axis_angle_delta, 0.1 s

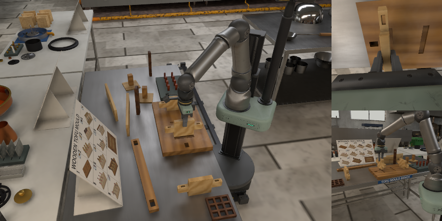R 493 -158 133, 1 0 -100, -80 -60 -1, 18. Base. Camera 1421 211 969, -71 -36 -61, -45 90 -1

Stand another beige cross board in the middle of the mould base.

position: -4.8 -3.1 0.0; rotation: 0.25 0.79 -0.56 0.5; gripper: 0.0
base: 0.0 0.0 0.0
